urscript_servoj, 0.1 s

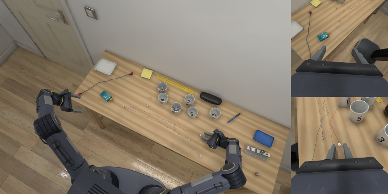R joints 46 58 13 73 20 51 59, 531 -359 45, 28 64 -72, 91 -41 0, 26. L joints 24 29 -29 83 37 74 55, 451 439 242, 30 -53 -79, -87 -50 0, 88. Torso joints 586. Camera 60 -153 1502, 39 15 -91, 29 -96 -4
servoj([0.8076, 1.0119, 0.2301, 1.2786, 0.3537, 0.8983, 1.0239]) # right
rq_move(195) # right
servoj([0.4215, 0.4994, -0.5002, 1.4504, 0.6526, 1.2855, 0.9658]) # left
rq_move(50) # left
set_torso([0.586])

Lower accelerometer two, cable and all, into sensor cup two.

servoj([0.8037, 1.0200, 0.2285, 1.2777, 0.3544, 0.8873, 1.0238]) # right
servoj([0.4217, 0.4987, -0.5003, 1.4514, 0.6526, 1.2853, 0.9651]) # left
